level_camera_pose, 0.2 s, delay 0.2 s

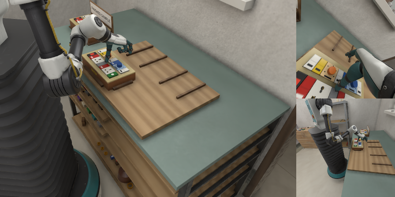R -113 649 1012, 8 100 4, 80 -9 59, 96, tips 15 -17 121, 24 105 125, 6 106 125, -10 40 66, -22 39 58. Base. Camera 743, 3 67 74, 100 -4 0
R472662503508600504580491559096t500500500i500500500m500500500r500500500l500500500 B500500500

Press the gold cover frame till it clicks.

R472661503t500504501i500501500l500500501
